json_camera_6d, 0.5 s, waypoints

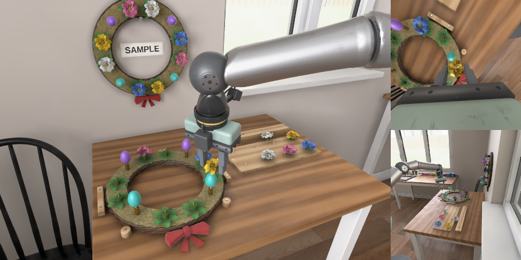R 41 80 556, 6 81 59, 83 29 -48, 39. Base. Camera 454, 0 -89 -45
{"arm": {"position": [0.041, 0.080, 0.556], "rotation": [0.559, -0.514, 0.650, 0.827, 0.286, -0.484], "gripper": 0.039}, "base": [0.000, 0.000, 0.000]}

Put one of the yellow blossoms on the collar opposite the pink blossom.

{"arm": {"position": [-0.004, 0.142, 0.557], "rotation": [0.620, -0.339, 0.707, 0.784, 0.284, -0.552], "gripper": 0.038}, "base": [0.000, 0.000, 0.001]}
